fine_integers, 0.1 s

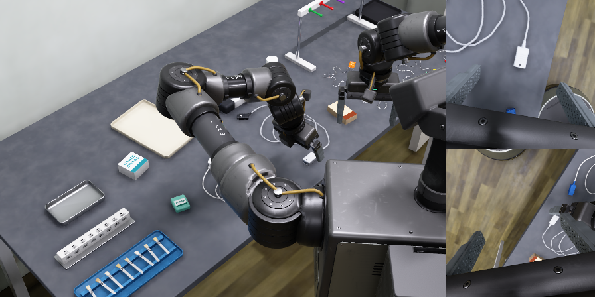R 454 58 283, 0 0 -100, 0 100 0, 110. L 554 191 88, 31 -26 -92, -64 -77 0, 110. Camera -678 279 1262, 72 7 -70, 9 -100 -1
45355,5755,28282,12,-31409,12,11000,55398,19051,8816,27709,-9988,5836,11000

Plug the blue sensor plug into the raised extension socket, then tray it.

45340,5789,28286,12,-31407,15,11000,55529,18969,8350,27741,-9900,5838,11000
